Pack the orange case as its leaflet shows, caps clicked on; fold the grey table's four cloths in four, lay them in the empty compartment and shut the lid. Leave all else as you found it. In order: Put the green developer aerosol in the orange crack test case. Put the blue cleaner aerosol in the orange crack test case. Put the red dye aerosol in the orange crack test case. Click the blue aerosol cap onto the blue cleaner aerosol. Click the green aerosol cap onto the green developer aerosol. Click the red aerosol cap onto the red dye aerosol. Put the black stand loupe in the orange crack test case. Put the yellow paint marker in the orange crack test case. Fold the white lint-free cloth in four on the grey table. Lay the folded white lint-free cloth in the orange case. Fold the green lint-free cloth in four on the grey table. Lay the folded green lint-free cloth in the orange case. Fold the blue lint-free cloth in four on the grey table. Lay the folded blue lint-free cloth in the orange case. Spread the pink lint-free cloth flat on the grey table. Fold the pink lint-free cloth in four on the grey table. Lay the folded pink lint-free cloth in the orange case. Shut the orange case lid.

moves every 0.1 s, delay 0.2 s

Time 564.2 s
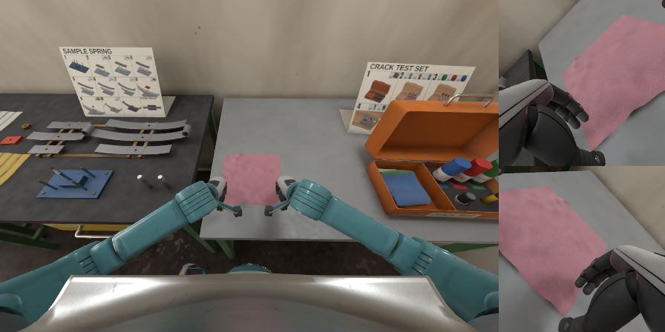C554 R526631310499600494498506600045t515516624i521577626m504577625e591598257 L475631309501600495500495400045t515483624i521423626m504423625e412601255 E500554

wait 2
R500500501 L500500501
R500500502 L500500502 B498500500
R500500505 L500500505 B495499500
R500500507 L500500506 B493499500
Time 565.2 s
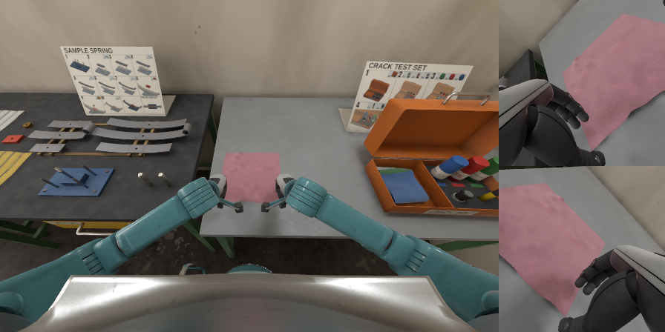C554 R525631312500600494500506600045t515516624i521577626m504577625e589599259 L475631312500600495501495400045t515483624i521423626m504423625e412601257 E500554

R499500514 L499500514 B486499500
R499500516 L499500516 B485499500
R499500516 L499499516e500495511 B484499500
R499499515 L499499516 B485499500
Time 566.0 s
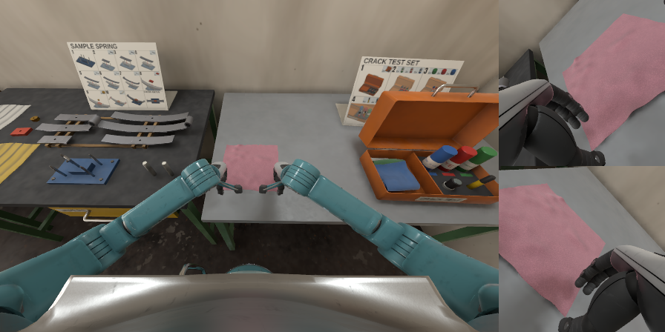C554 R525631325500600494500506600045t515516624i521577626m504577625e586597265 L474631325500600495501495400045t515483624i521423626m504423625e414599264 E500554

R500500512 L499500512 B489499500
R500500509 L500500510 B491499500
R499500507 L500500507 B493500500
R499500505 L500500505 B495500500
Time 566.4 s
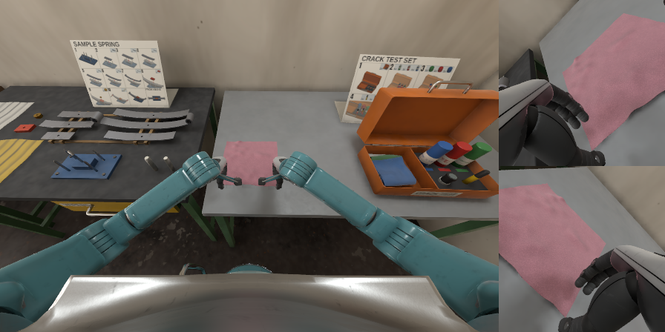C554 R524631330500600494500506600045t515516624i521577626m504577625e584596268 L474631330500600495501495400045t515483624i521423626m504423625e415598266 E500554

R499500503 L499500503
Re502498502
L500500501
hold
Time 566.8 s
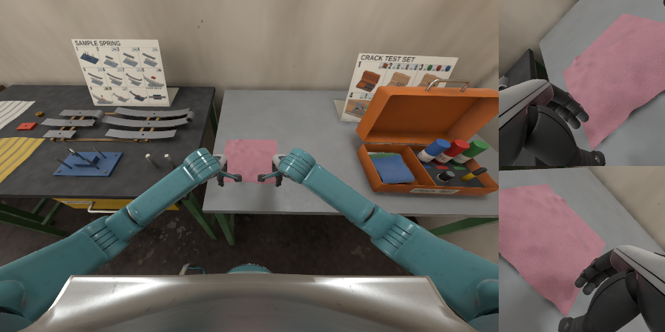C554 R524631332500600494500506600045t515516624i521577626m504577625e583596269 L474631332500600495501495400045t515483624i521423626m504423625e416597268 E500554

hold
R500502500 L500502500
R499504500 L500504500
R499507499 L500507500500501500500
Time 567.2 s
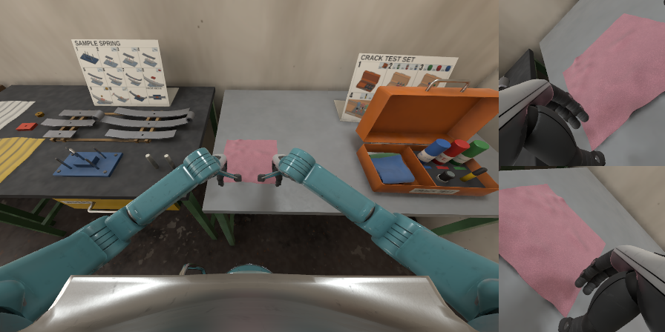C554 R524631332500600494500506600045t515516624i521577626m504577625e583596270 L474631332500600495501495400045t515483624i521423626m504423625e416597268 E500554

R499509499500501500500 L499509500
R498510499 L499511500500501500500
R498510499 L499511501
R499510499500501500500 L499510501500501500500
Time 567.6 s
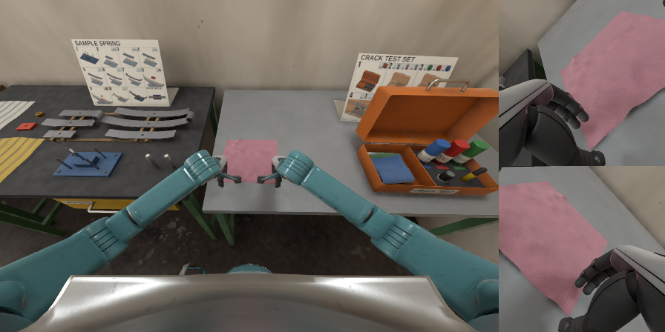C554 R524633332500600494500506600045t515516624i521577626m504577625e583596269 L473633332500600495500495400045t515483624i521423626m504423625e416598267 E500554

R499510499 L500509500
R498507499 L500508500
R499505500 L500506501
hold
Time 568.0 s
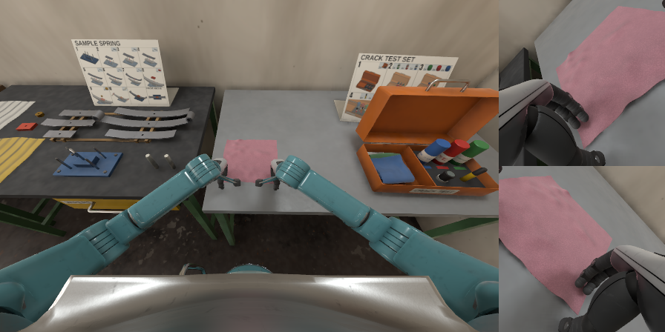C554 R523638332500600494502506600045t515516624i521577626m504577625e582597267 L473637333500600495499495400045t515483624i521423626m504423625e415598265 E500554

R500502500
R500502500500501500500 Li500499500
Lm501500500
R500502500500500500500
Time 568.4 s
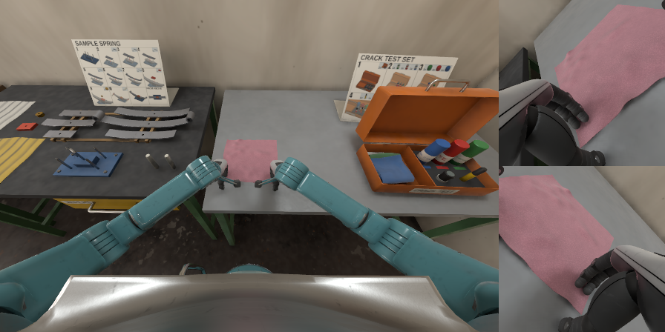C554 R523639332500600495502505600045t515516624i521576625m504576625e582598267 L473639333500600495499495400044t515483624i521424625m504423625e415598265 E500554

Rm500501500
Li500498500
R500501497 L500502497
R500501493i500501500 L500502493
R500501487 L500502487
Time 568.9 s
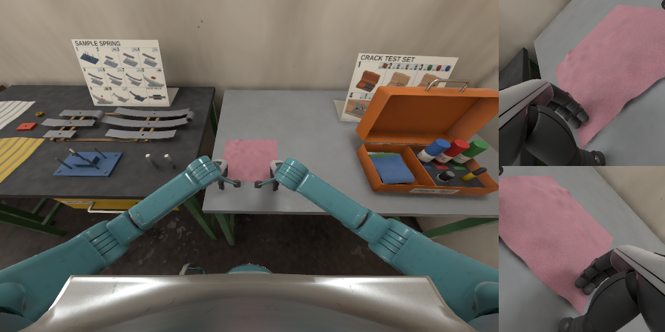C554 R522639332500600496502504600045t515516624i521576625m504577625e582598267 L473639333500600495499495400044t515483624i521424625m505423625e415598265 E500554

R500501482 L499502481m499500501
R501501478 L499502477
R500501476 L499502475
R500501475 L500502474i500501500
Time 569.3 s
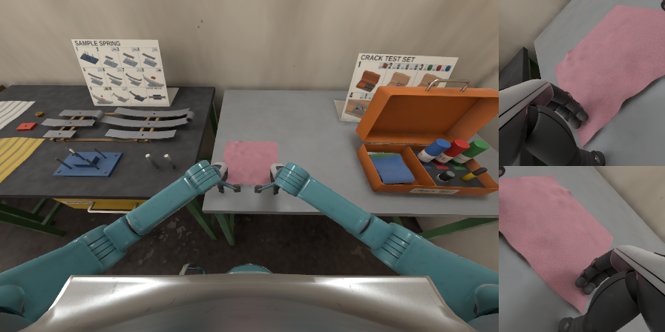C554 R522639327500600495502505600046t515516624i521577625m504577625e583599264 L473639328500600496499496400046t515483624i521422625m505423625e414599262 E500554

R500501475e508502488 L500502473m500499500
R500501475m500500501 L500502473
R500501475i500499500 L500502473e492501488
R500501474499499500500 L499502474
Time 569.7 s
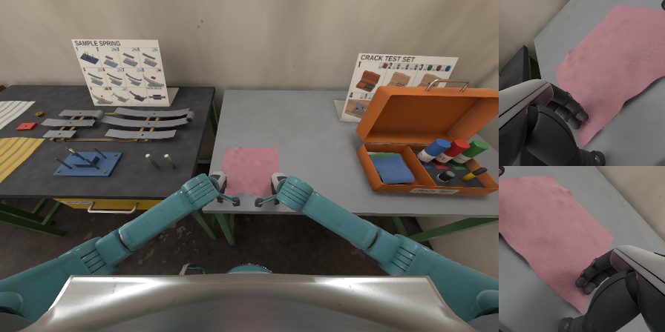C554 R523639317500600496502504600046t515516624i521577625m504577625e586600259 L473639318500600496498496400045t515483624i521423625m504423625e412601256 E500554

R500502474 L499502474i500501500
R500502475 L500501474
R500502477 L500502476
R500502480 L499502479
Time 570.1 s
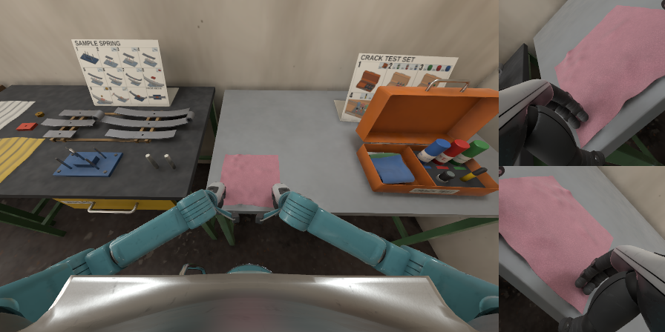C554 R522639307500600496501504600046t515516624i521577625m504577626e588602253 L473639308500600496499496400045t515483624i521423625m504423625e409602250 E500554

R500502484 L499501483
R501500490 L500500489m501500501
R501497495m499499500 L500497495
R500496499501500500500t500495500i500506500m499505500 L500496499501500500500t500506500i500494500m501494500
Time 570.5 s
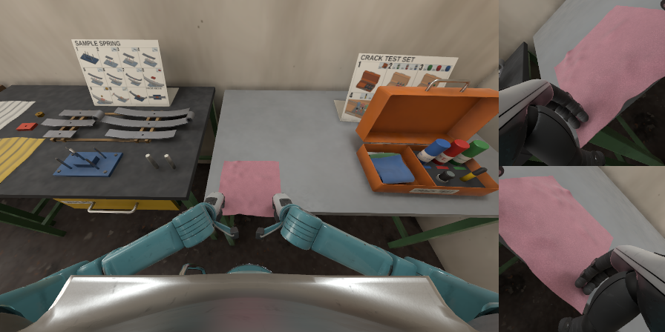C554 R522639298500600496501504600045t515516624i521577625m504577626e589602248 L473639299500600496499496400045t515483624i521423625m504423625e407602245 E500554

R499498500505500500500m500506499 L500497499504500500500m500495500
R499500498509500500500m501505499e505499495 L500500498508500500500
R500502497512500500500 L500502497512500500500m499499500
R500503497514500500500 L500504497515500500500
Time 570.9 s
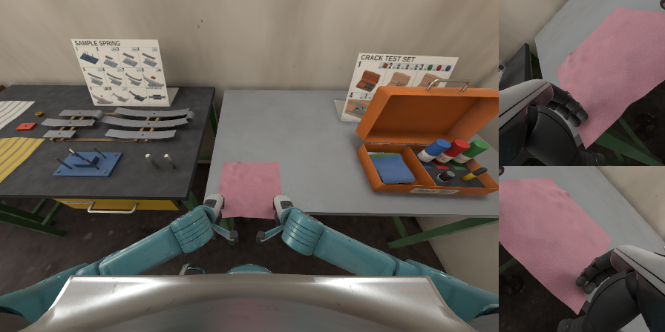C554 R523638297500600498501502600053t515513624i521581625m503581626e590602246 L473637297500600498499498400053t515487624i521419625m505418626e407602244 E500554

R500504497515500499500 L500504497516500500500
R500505497516500499500 L500505497516500500500e493497486
R501505498516500500500 L500505497516500500500
R500505498516500500500 L500505498516500499500
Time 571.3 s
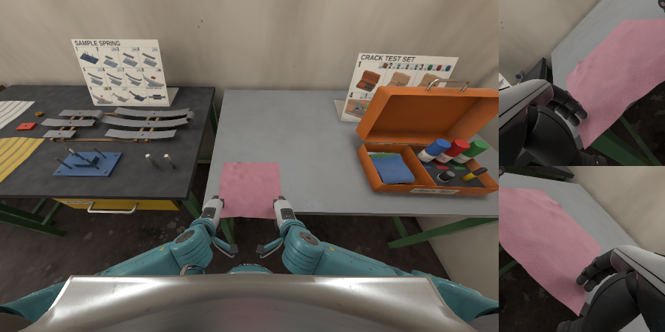C554 R522638296500598517501483598056t515512624i521582625m504583625e592602242 L473638297500598518499518402056t515489624i521418625m504417626e404602237 E500554

R500505498516500500500 L500505498516500499500
R500506498516500500500 L500505499516500500500
R500506499516500500500e499501494 L500506499516500500500
R500506500516500500500e497502497 L500506500516500500500
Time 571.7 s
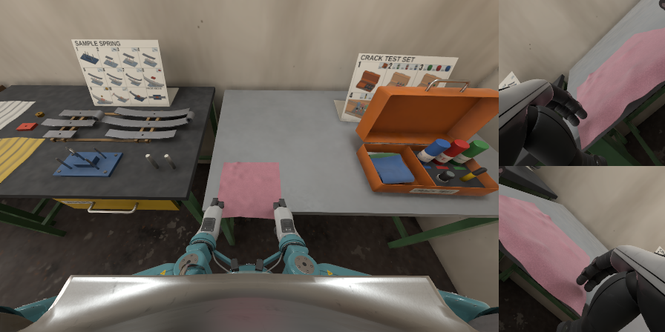C554 R523640297501592540501460592056t515512624i521582625m504583625e593602236 L473640297500592540499540408056t515489624i521418625m504417626e403601232 E500554

R500505501516500500500e495503498 L500506500516500500500
R500506501516500500500 L500505501516500499500
R500506501516500499500 L500506501516500499500
R500506501516500499500 L500506502516500500500
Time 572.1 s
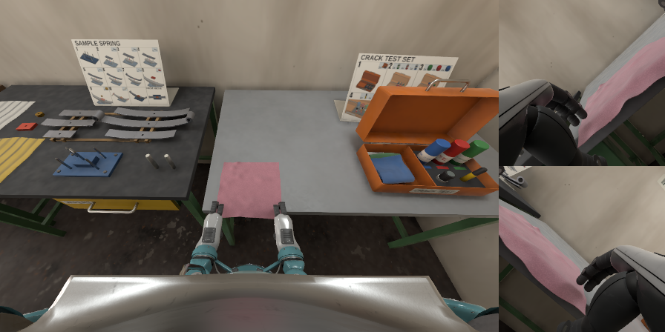C554 R523642297501580560501440580056t515512624i521582625m504583625e593603234 L473642298500580560499560420056t515489624i521418625m504417626e404602228 E500554

R500506502516500500500 L500506503516500500500
R501506503516500500500 L500505503516500500500
R500505503516500500500 L500505503516500500500
R500505503515500500500 L500505503515500500500
